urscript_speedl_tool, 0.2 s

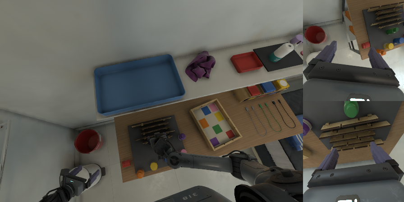R 34 861 81, -9 94 33, -97 0 -25, 94. L -335 755 -104, 20 87 46, 97 -12 -20, 94. Base. Head -17 69. Camera 1036, 0 93 36, 100 0 0

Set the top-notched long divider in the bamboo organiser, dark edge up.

speedl(in_tool([-0.006, 0.003, 0.002, -0.01, 0.00, -0.04]), a=5) # right
rq_move(109) # right
speedl(in_tool([0.000, 0.000, 0.000, 0.00, 0.00, 0.00]), a=5) # left
rq_move(0) # left
set_base([0.000, 0.000, 0.00])
set_head([0.00, 0.00])
